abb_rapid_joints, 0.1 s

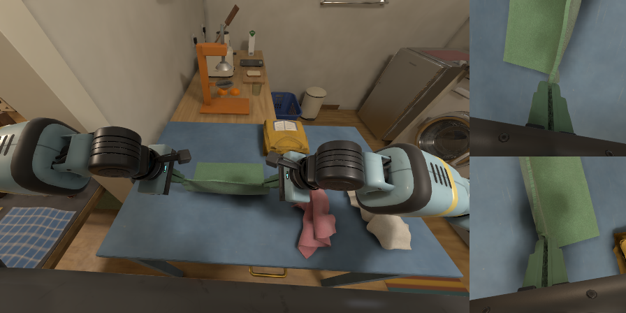R joints 90 44 -72 131 59 -74 -11, 438 -81 939, 35 42 -84, 93 -1 38, 3. L joints 108 56 -89 134 64 -75 -11, 439 179 943, 38 -17 -91, -92 0 -38, 2. Torso joints 426. Base. Head 3 48. Camera 182 4 1334, 67 3 -74, 5 -100 0
T_ROB_R: MoveAbsJ [89.9,44.1,-72.2,130.6,59.1,-73.6,-10.9], vmax, fine, tool0;
T_ROB_R: g_MoveTo 2.6;
T_ROB_L: MoveAbsJ [108.1,55.7,-88.7,134.1,64.4,-75.3,-11.0], vmax, fine, tool0;
T_ROB_L: g_MoveTo 2.5;
Set_torso [426.4];
Set_base [0.0,0.0,0.0];
Set_head [3.0,48.0];

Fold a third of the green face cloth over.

T_ROB_R: MoveAbsJ [88.5,44.5,-73.5,132.2,58.7,-73.5,-9.2], vmax, fine, tool0;
T_ROB_R: g_MoveTo 0.0;
T_ROB_L: MoveAbsJ [108.1,56.3,-91.4,135.7,64.4,-74.4,-9.4], vmax, fine, tool0;
T_ROB_L: g_MoveTo 0.0;
Set_torso [425.4];
Set_base [0.1,-0.2,0.0];
